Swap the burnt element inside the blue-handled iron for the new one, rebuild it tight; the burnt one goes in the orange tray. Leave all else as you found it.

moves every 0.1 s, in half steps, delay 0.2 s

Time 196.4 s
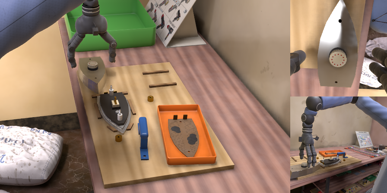C532 R462685601500600499403500475120t500428677i515570678m485571678e492560503

hold
hold
R498512501
R498526501e506514508
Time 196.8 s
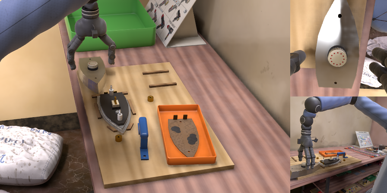C532 R461688602500600500403500475120t500428677i515570678m485571678e492562504

R496530499
R496526499
R496522501
R498516501
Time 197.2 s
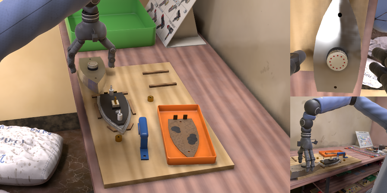C532 R461692602500600500403500475120t500428677i515570678m485571678e493564506

R498508501
hold
hold
hold
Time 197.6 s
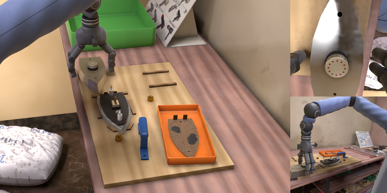C532 R461696602500600500403500475120t500428677i515570678m485571678e494566507

Rt500510500i500492500m500492500
Rt500514500i500488500m500488500
Ri500488500m500488500
Ri500488500m500488500
Rt500491500i500488500m500488500
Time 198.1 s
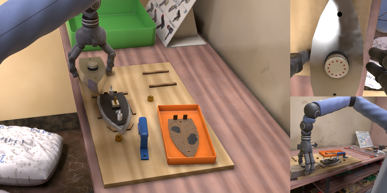C532 R461696602500600500403500475101t500438677i515562678m485562678e494566507

Rt500493500i500499500m500499500
Rt500501500i500499500m500498500
Rt500518499i500490499m500490499
Rt500520499i500486499m500486499
